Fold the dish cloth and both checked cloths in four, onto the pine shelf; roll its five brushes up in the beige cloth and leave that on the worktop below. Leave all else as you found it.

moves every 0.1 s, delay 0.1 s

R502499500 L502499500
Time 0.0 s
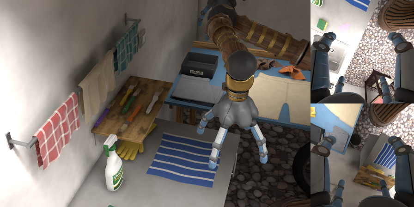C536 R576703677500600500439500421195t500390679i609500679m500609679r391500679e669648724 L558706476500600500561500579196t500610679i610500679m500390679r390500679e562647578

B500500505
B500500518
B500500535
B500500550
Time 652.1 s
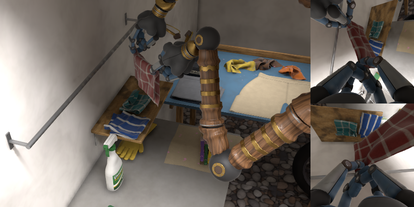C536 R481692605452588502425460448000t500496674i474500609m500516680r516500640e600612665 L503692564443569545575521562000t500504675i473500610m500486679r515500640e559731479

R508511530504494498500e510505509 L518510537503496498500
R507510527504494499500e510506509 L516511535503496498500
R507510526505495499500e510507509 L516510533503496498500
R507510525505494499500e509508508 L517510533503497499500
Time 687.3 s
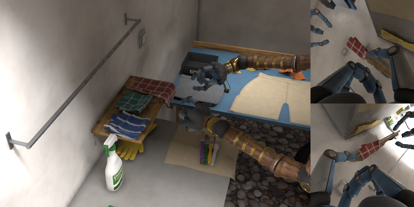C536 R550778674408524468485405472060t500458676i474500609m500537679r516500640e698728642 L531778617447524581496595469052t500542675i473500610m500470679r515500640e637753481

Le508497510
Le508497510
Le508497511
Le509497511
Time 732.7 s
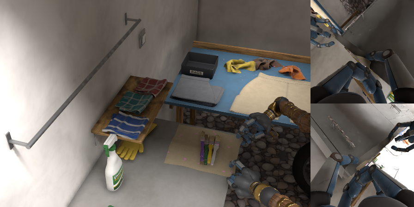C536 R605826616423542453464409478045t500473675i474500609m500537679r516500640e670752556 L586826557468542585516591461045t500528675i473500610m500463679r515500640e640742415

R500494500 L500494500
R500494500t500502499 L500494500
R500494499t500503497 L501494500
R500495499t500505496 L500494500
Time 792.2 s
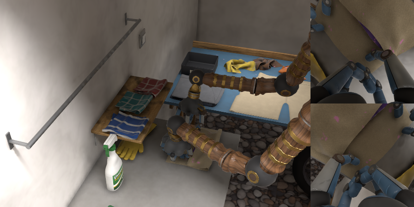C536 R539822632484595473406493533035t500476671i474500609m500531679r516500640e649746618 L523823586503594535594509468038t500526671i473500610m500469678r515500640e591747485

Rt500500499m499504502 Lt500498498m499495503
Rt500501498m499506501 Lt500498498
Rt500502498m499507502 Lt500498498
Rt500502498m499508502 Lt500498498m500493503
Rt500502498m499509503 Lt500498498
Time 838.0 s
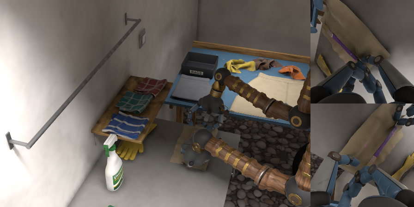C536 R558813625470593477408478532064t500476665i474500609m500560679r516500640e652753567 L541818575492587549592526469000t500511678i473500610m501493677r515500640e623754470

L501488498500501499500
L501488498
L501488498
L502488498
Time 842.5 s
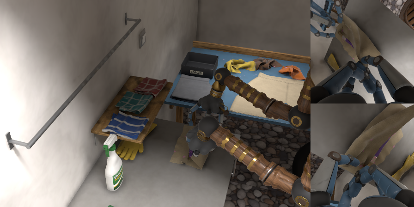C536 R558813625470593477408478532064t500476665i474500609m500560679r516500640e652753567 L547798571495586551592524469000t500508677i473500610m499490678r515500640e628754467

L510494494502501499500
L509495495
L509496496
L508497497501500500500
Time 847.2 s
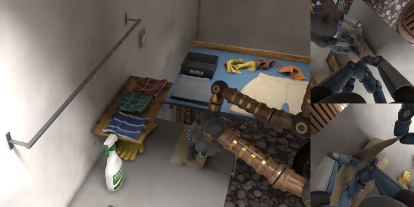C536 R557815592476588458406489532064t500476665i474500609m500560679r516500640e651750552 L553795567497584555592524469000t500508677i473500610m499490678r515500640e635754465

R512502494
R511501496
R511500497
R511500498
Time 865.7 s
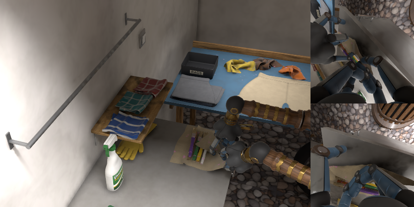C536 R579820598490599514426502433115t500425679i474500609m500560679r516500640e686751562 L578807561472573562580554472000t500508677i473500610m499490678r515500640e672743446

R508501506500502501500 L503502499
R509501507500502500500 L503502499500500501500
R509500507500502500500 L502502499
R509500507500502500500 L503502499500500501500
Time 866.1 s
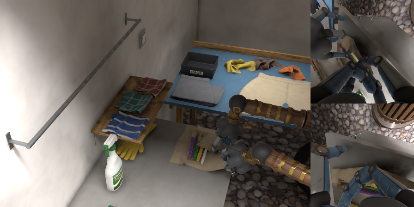C536 R582821601490598514424502435115t500425679i474500609m500560679r516500640e689750561 L579808561471573562579555473000t500508677i473500610m499490678r515500640e674742446

R510500508500502500500 L503503499501500501500
R511500508500502500500 L503503499501500501500
R511500508500502501500 L503503498
R511500508500503501500e509498501 L504503498500500501500
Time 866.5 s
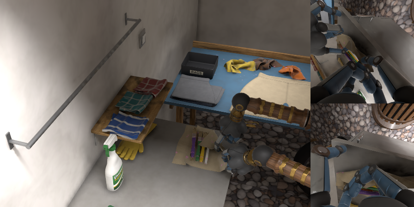C536 R586821604490598514422501438116t500425679i474500609m500561679r517500640e691749559 L580809561470572563578556473000t500508677i473500610m499490678r515500640e674742445

R512500508e510498506 L504503498500500502500
R512501508500502501500e510498503 L503503499
R512501509499503501500 L503504499501500501500
R513500509499503501500 L503504498501500501500
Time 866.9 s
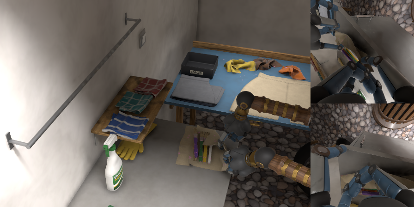C536 R591821607489598514420500440117t500425679i474500609m500561679r517500640e695748560 L581810560469571563577557473000t500508677i473500610m499490678r515500640e675741444

R513500509500502501500 L503504498
R513501509500503500500 L503504498500500502500
R513500509500503500500 L503504497
R514500510500503501500 L503504497501499501500
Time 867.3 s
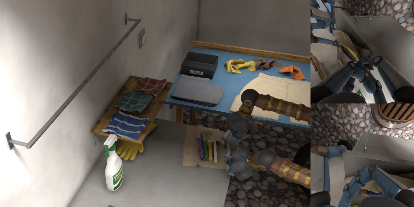C536 R597821611488598513417498444120t500425679i474500609m503564679r516500640e699747558 L582813560467570564576560474000t500508677i473500610m501490679r515500640e676740443

R514501510500503501500e510496501 L503504498501499501500
R514501509500503501500e512496506 L503504498500500502500
R513500507500503501500e511496504 L503504498
R513500507500503501500 L503504499501500502500
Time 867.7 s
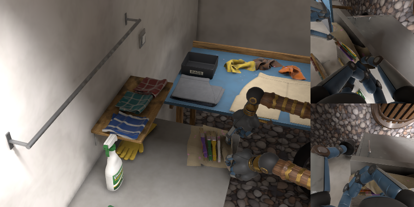C536 R603822616487598513415496447116t500425679i474500609m500560679r516500640e703745558 L583815559466569564575561474000t500508677i473500610m501490679r515500640e677740442

R513500508500503501500 L502504499
R512500507499503501500 L502504498500500501500
R512500506499503501500 L502503498500500501500
R512501506 L502503499501500502500
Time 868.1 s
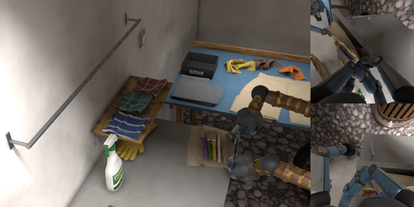C536 R608822619486598512413494451116t500425679i474500609m500560679r516500640e706744557 L584817559464568564574563475000t500508677i473500610m500490679r515500640e678739441

R512501506500502500500 L501503499
R512500506500503500500 L501503499500500501500
R511500506500503501500 L501502499500500501500
R510500506e508497503 L502502499
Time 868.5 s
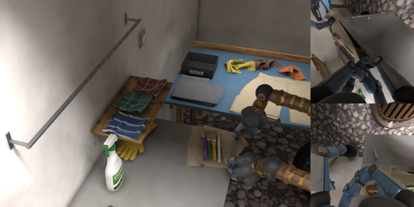C536 R613822621486598512412493454116t500425679i474500609m500560679r516500640e709742555 L585818559463566565572564475000t500508677i473500610m500490679r515500640e678739441

R510500505500502500500e510497508 L502502499500500501500
R509500504e509497506 L501502500
R509500504499502500500e506497502 L500502500501500501500
R508500503 L500501499
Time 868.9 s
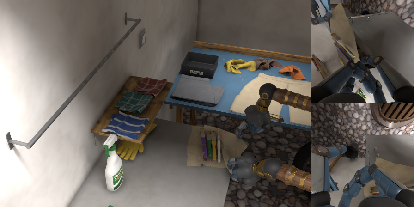C536 R618822624486598512410492457115t500425679i474500609m500560679r516500640e713741556 L585819559462566565571565475000t500508677i473500610m500490678r515500640e678739441

R507499503500501500500 L500501499
R506499503500502500500 L501501499500500501500
R506500503 L501501499
R505500502500501500500
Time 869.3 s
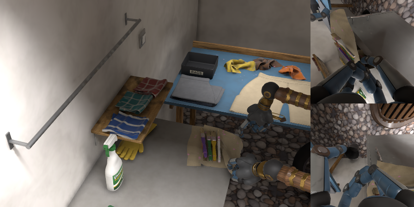C536 R621822626486598512409492459115t500425679i474500609m500560679r516500640e714740556 L585819558461565566571567476000t500508677i473500610m499490678r515500640e678738440

R503500501
hold
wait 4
L499501500
hold
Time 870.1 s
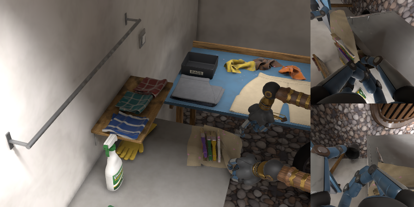C536 R622822626486598512409492460115t500425679i474500609m500560679r517500640e715740556 L585819558461565566571567476000t500508677i473500610m499490678r515500640e678738440

R499500499
hold
hold
hold
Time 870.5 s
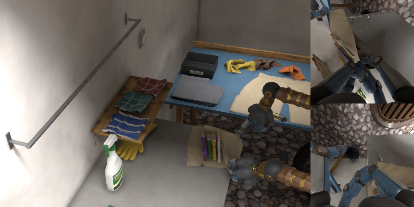C536 R622822626486598512409492460115t500425679i474500609m500560679r517500640e714740556 L585820559461565566571567476000t500508677i473500610m499490678r515500640e678738440

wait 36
Re501505500 Le502505499
Le498506495
R500499500 Le492504490
Le487502488
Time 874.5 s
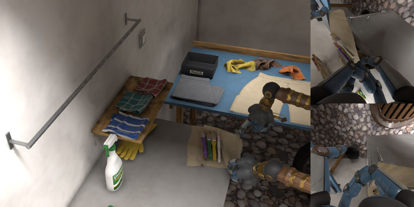C536 R622822626486598512409492460115t500425679i474500609m500560679r517500640e715741556 L585820559461565565571567476000t500508677i473500610m499490678r515500640e678740439

Le487503487
Le487503488
Le487503488
Le486503489
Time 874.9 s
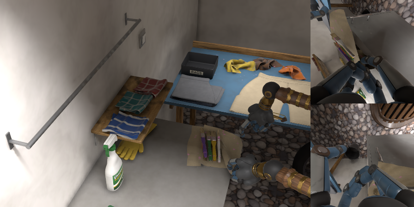C536 R622822626486598512409492460115t500425679i474500609m500560679r517500640e715741556 L585820558461565566571567476000t500508677i473500610m499490678r515500640e672741434

Le486502489
Le486502489
Le486502490
Le486502490
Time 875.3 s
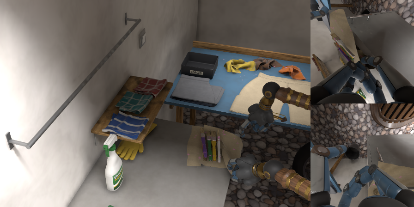C536 R622822626486598512409492460115t500425679i474500609m500560679r517500640e715741556 L585820559461565566571567476000t500508677i473500610m499490678r515500640e666742429

Le486502491
Le486502491
Le485502491
Le485501491
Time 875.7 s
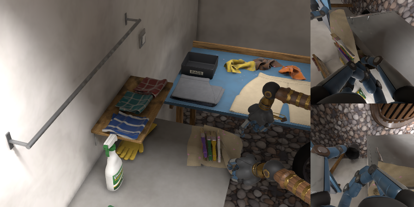C536 R622822626486598512409492460115t500425679i474500609m500560679r517500640e715741556 L585820559461565566571567476000t500508677i473500610m499490678r515500640e659743425

Le485501492
Le484501492
Le484501492
Le484501493
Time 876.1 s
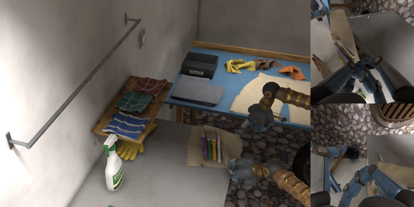C536 R622822626486598512409492460115t500425679i474500609m500560679r517500640e715741556 L585820559461565566571567476000t500508677i473500610m499490678r515500640e652744421

Le483501493
R500498500 L501499500e487501495
R500493500499501500500 L506499502500499500500e498500500
R500487500498502501500 L510499504500497501500e508500505
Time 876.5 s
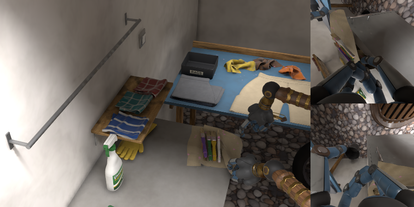C536 R622822626486598512409492460115t500425679i474500609m500560679r517500640e715741556 L586820559461565565571567476000t500508677i473500610m499490678r515500640e646744419

R499484501497503501500 L513499506500497501500e513500508
R499483501496503501500 L514499506499497500500
R497483501496503501500 L514499506499497500500
R496484502496504501500 L514499506499497501500
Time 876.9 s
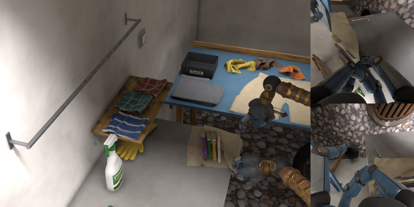C536 R622816626485598508407489464115t500425679i474500609m500560679r517500640e713742555 L590819561458565563571567478000t500508677i473500610m499490678r515500640e650744421

R495487502496504501500 L512500505499496501500
R493489502496504501500 L511500505500497500500
R490492501495504501500 L510500505500498500500
R487493501495504501500 L508501504500498501500
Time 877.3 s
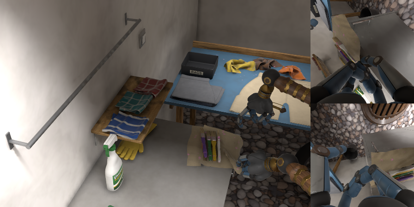C536 R619809627483599503405485471115t500425679i474500609m500560679r517500640e710744556 L596819563454565560572567481000t500508677i473500610m499490678r515500640e656744425

R483494501495505501500 L507501503500498501500
R479494501494505501500 L507501503500498501500
R475494500494505501500 L507501503499498501500
R471495500494505501500 L507501503499498501500
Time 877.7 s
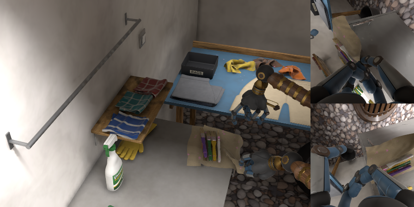C536 R612807627481598497404481479115t500425679i474500609m500560679r517500640e701748560 L599820565452565559571568484000t500508677i473500610m499490678r515500640e660744428

R469496500494505501500 L506501503500498500500
R468496500494505502500 L506502503500498500500
R468496499494506502500 L505502502500498501500
R469497499494506502500 L505501502500498501500
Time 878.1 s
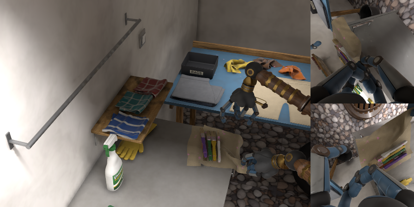C536 R596805627478597489403477490115t500425679i474500609m500560679r517500640e690752566 L602821567449565557571569485000t500508677i473500610m499490678r515500640e662744430

R471498500495505502500 L506502502500498501500e499502503
R472499500496504501500 L506502501500498501500e494503501
R473500500496503501500 L505501501500499501500e492503501
R474500500497502501500 L505501501499499501500e493502501
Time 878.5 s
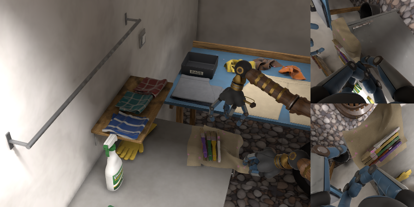C536 R583804628476596483403475499115t500425679i474500609m500560679r517500640e679755572 L604821567446564555570570487000t500508677i473500610m499490678r515500640e662745432

R475500500497503501500 L505501501
R475500500497503502500 L505501501500499501500
R476500500498502502500 L504502501e497502502
R477500500498502501500 L504501501500499501500e493503501
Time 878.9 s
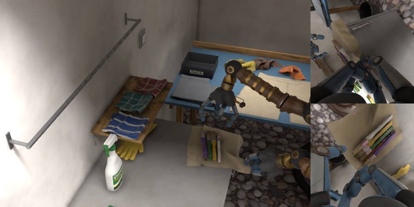C536 R573805628474594480404474504115t500425679i474500609m500560679r517500640e670755577 L606822568445564554570571488000t500508677i473500610m499490678r515500640e661745432

R478501500498503501500 L504501501
R478501500498503501500 L504501500500499500500
R480502499498502501500 L504501500e495502501
R482501500498502501500 L503501500500499501500e492503500
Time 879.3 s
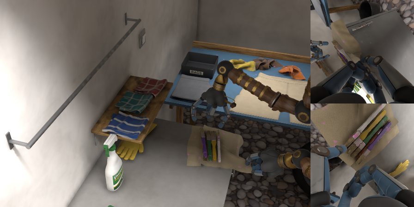C536 R562806628472593477404473508115t500425679i474500609m500560679r516500640e663756581 L607823569444563553569571489000t500508677i473500610m499490678r515500640e659746433

R483502500498502501500 L502501500
R484501500498502501500 L502500500
R486502499 L503500499
R487502499499501501500 L503501499
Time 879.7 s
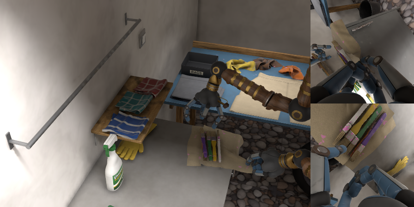C536 R553807629471592475405473512115t500425679i474500609m500560679r517500640e657755584 L608823569443563552569572489000t500508677i473500610m499490678r515500640e657747434

R488502499499502501500 L502501499500499501500e495502501
R491501500 Le492502501
R495500499 L501500499
R499499499
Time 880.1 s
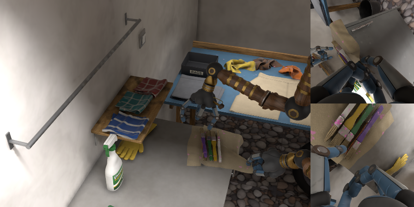C536 R548808629470592474405472514115t500425679i474500609m500560679r517500640e653755586 L608824569442562552568572490000t500508677i473500610m499490678r515500640e655747434

hold
hold
hold
R501499499499500500500
